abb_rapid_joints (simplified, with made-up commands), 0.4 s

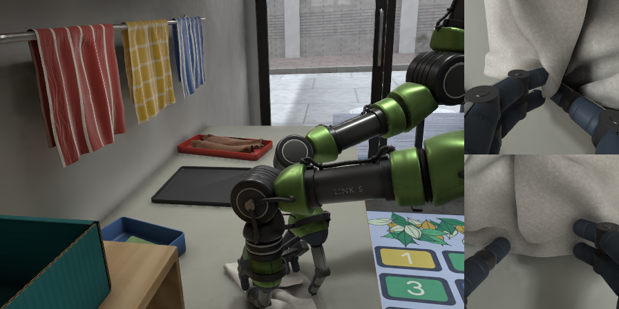R joints -27 13 62 40 -81 67, 452 52 18, 10 7 -99, 63 -78 1, 56, tips 0 -37 145, 12 36 146, -12 36 146. L joints -6 10 68 -2 -82 -51, 541 107 29, 30 -51 -81, -44 68 -59, 0, tips 0 12 146, 12 -2 147, -12 -3 147. Torso joints 761. Base. Camera 397 729 515, 24 -91 -33, -97 -23 -6
T_ROB_R: MoveAbsJ [-27.3,12.9,62.1,40.2,-80.6,66.6], v10, fine, tool0;
T_ROB_R: g_MoveTo 56.2;
T_ROB_R: Set_thumb [0.0,-37.4,145.4];
T_ROB_R: Set_index [11.5,35.9,146.4];
T_ROB_R: Set_middle [-11.5,35.9,146.0];
T_ROB_L: MoveAbsJ [-6.4,9.6,68.4,-2.2,-81.5,-51.0], v10, fine, tool0;
T_ROB_L: g_MoveTo 0.0;
T_ROB_L: Set_thumb [0.0,12.4,145.5];
T_ROB_L: Set_index [11.5,-2.1,146.7];
T_ROB_L: Set_middle [-11.5,-3.1,147.4];
Set_torso [760.7];
Set_base [0.0,0.0,0.0];

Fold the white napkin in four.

T_ROB_R: MoveAbsJ [-27.5,14.0,60.5,40.0,-80.5,66.9], v20, fine, tool0;
T_ROB_R: g_MoveTo 56.5;
T_ROB_R: Set_index [11.5,36.2,146.5];
T_ROB_R: Set_middle [-11.5,36.6,146.4];
T_ROB_L: MoveAbsJ [-6.4,9.7,68.3,-2.1,-81.5,-51.0], v10, fine, tool0;
T_ROB_L: Set_thumb [0.0,-10.1,133.9];
T_ROB_L: Set_index [11.5,14.7,137.2];
T_ROB_L: Set_middle [-11.5,16.1,136.7];
Set_base [-0.2,0.1,0.0];
